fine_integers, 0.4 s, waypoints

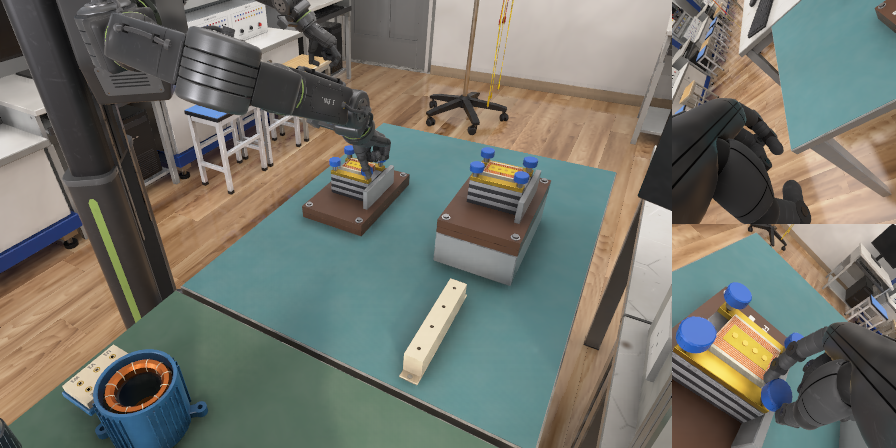R 497 -182 110, -1 1 -100, 65 76 0, 1, tips 0 30 104, 24 51 106, 6 37 59, -8 34 54, -18 32 49. L 453 289 181, 0 0 -100, -93 38 0, 16, tips 14 -20 90, 14 -59 92, 5 -36 62, -8 -34 55, -18 -33 50. Base. Camera 354 -1074 617, 7 81 -58, 99 -11 -3
49734,-18198,10976,-10768,-29415,-55,111,44,2994,10402,2430,5072,10565,554,3657,5893,-801,3380,5394,-1792,3219,4877,45312,28886,18139,-17523,26050,-57,1572,1375,-1952,9014,1399,-5945,9174,550,-3622,6203,-796,-3392,5528,-1821,-3319,4977,0,0,0

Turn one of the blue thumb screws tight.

49766,-18214,10987,-10773,-29416,-57,0,1664,4235,9957,1714,3693,9973,552,3654,5900,-803,3378,5344,-1772,3221,4882,45323,28878,18139,-17525,26050,-62,1538,1383,-1945,9014,1353,-5883,9169,551,-3622,6212,-796,-3393,5539,-1791,-3314,4925,1,-2,2
